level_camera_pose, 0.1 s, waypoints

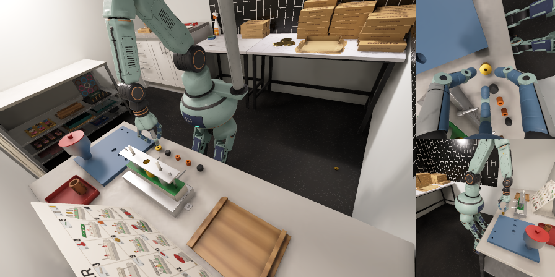R -343 534 660, -1 100 1, 100 1 5, 39, tips 0 -28 147, 24 14 146, -24 14 147. Base. Camera 1397, -11 65 75, 99 17 0
R414634415499600501600501505039t500500500i500500500m500500500 B500500500

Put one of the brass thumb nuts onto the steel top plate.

R414634415499600501600501505040
